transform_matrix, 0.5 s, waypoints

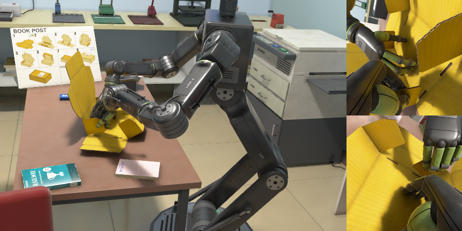R 446 10 16, -3 0 -100, 14 99 0, 83, tips 14 -1 125, 21 97 126, 5 98 124, -13 98 122, -28 98 106. L 466 134 52, 51 1 -86, -3 100 0, 0, tips 13 -44 121, 16 -56 125, 4 -56 123, -13 -57 121, -28 -54 109. Base. Camera 138 1577 762, 3 -91 -40, -100 -6 8
right matrix: -0.990 0.137 -0.031 0.446 0.137 0.991 0.002 0.010 0.031 -0.003 -1.000 0.016; gripper: 0.083; thumb: 0.014 -0.001 0.125; index: 0.021 0.097 0.126; middle: 0.005 0.098 0.124; ring: -0.013 0.098 0.122; little: -0.028 0.098 0.106
left matrix: -0.859 -0.029 0.512 0.466 -0.026 1.000 0.011 0.134 -0.512 -0.004 -0.859 0.052; gripper: 0.000; thumb: 0.013 -0.044 0.121; index: 0.016 -0.056 0.125; middle: 0.004 -0.056 0.123; ring: -0.013 -0.057 0.121; little: -0.028 -0.054 0.109
base: 0.000 0.000 0.000

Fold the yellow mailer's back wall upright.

right matrix: -0.988 0.145 -0.050 0.443 0.146 0.989 -0.018 0.004 0.047 -0.025 -0.999 0.000; gripper: 0.085; thumb: 0.015 -0.003 0.125; middle: 0.004 0.098 0.125
left matrix: -0.855 -0.037 0.517 0.460 -0.030 0.999 0.021 0.135 -0.517 0.002 -0.856 0.032; thumb: 0.021 -0.069 0.108; index: 0.020 -0.037 0.116; middle: 0.004 -0.050 0.121; ring: -0.012 -0.055 0.120; little: -0.028 -0.053 0.109
